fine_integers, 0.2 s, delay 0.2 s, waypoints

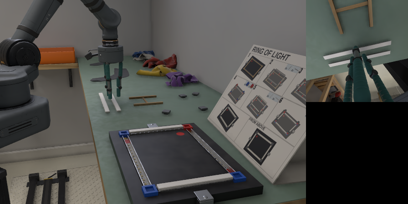R 535 -8 39, 1 0 -100, -26 -97 0, 35. Base. Camera -425 -749 381, 83 47 -30, 50 -87 0
53513,-797,3921,-31140,4046,-107,3473,0,0,0

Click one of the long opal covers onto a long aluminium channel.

53426,-857,2635,-31143,4097,-100,3474,15,22,-4
